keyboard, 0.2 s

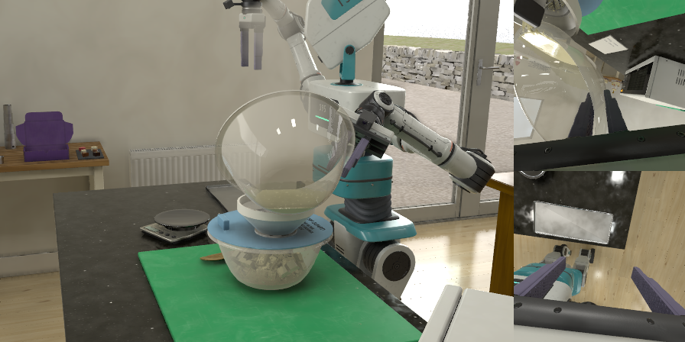R -18 155 2103, 0 100 0, -32 0 95, 128. L 164 282 1185, -42 33 -85, 87 40 -28, 19. Base. Camera 590, 0 24 97, 100 -1 0

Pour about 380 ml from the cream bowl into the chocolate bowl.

L> r1 w1 k1 x19
